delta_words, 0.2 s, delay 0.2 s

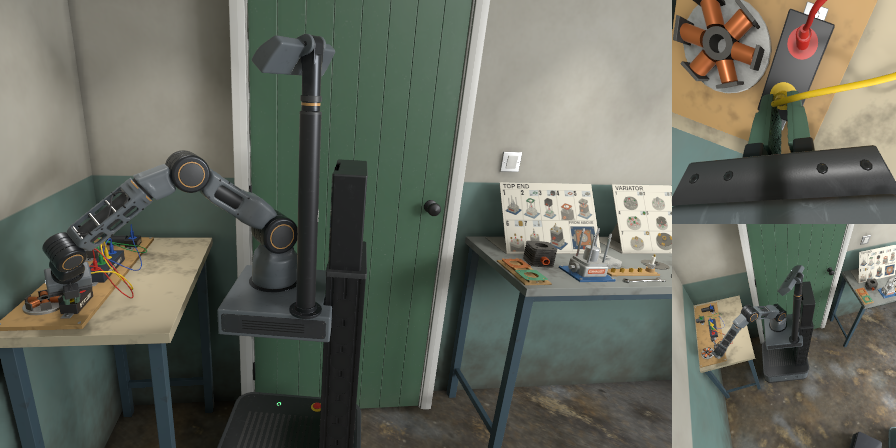R -678 568 998, -31 85 42, 81 0 59, 11. Base. Camera 631, 1 32 95, 100 -5 0

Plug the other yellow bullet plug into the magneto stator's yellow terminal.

R up 2 tipaway 0 open 15 B500500500
